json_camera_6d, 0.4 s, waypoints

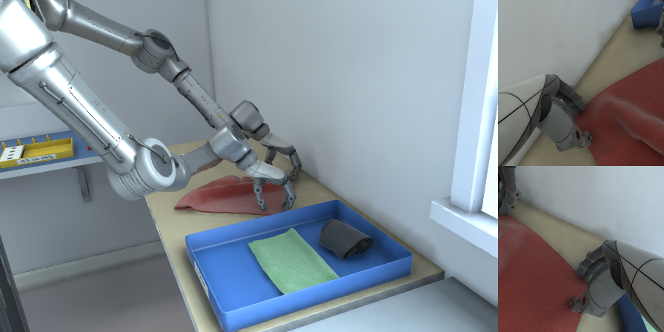R 71 111 1217, 8 93 37, 99 -4 -11, 39, tips 14 23 134, 25 79 135, 6 78 135, -11 79 132. L 110 33 1409, 8 93 36, -99 2 16, 40, tips 14 -22 134, 24 -79 135, 6 -79 135, -11 -79 131. Base. Camera 571, -6 -93 -37
{"right": {"position": [0.071, 0.111, 1.217], "rotation": [0.083, -0.373, 0.924, 0.993, -0.041, -0.106], "gripper": 0.039, "thumb": [0.014, 0.023, 0.134], "index": [0.025, 0.079, 0.135], "middle": [0.006, 0.078, 0.135], "ring": [-0.011, 0.079, 0.132]}, "left": {"position": [0.110, 0.033, 1.409], "rotation": [-0.143, 0.370, -0.918, -0.986, 0.024, 0.164], "gripper": 0.040, "thumb": [0.014, -0.022, 0.134], "index": [0.024, -0.079, 0.135], "middle": [0.006, -0.079, 0.135], "ring": [-0.011, -0.079, 0.131]}, "base": [0.000, 0.000, 0.000]}

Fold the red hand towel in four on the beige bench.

{"right": {"position": [0.072, 0.115, 1.218], "rotation": [0.085, -0.371, 0.925, 0.993, -0.040, -0.108], "gripper": 0.030, "thumb": [0.015, 0.027, 0.134], "index": [0.025, 0.075, 0.135], "middle": [0.006, 0.072, 0.135], "ring": [-0.011, 0.070, 0.132]}, "left": {"position": [0.110, 0.038, 1.411], "rotation": [-0.143, 0.368, -0.919, -0.986, 0.024, 0.163], "gripper": 0.020, "thumb": [0.015, -0.028, 0.134], "index": [0.024, -0.074, 0.135], "middle": [0.006, -0.072, 0.135], "ring": [-0.011, -0.072, 0.131]}, "base": [0.000, 0.000, 0.000]}
